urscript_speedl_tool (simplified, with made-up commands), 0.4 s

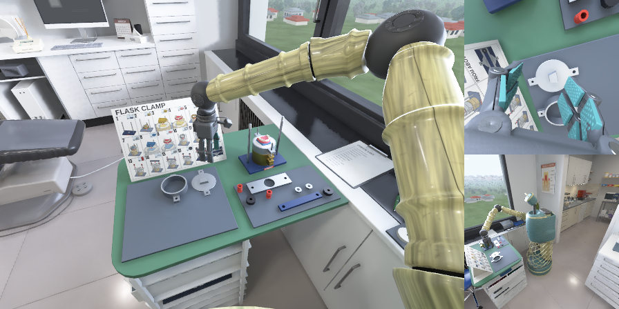R -85 512 623, 1 100 0, -23 0 -97, 68. Base. Head -5 40. Camera 657, 0 64 76, 100 0 0

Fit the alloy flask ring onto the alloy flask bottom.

speedl(in_tool([-0.171, 0.142, 0.072, 0.00, 0.00, 0.71]), a=5)
rq_move(99)
set_base([0.000, 0.000, 0.000])
set_head([0.00, 0.00])
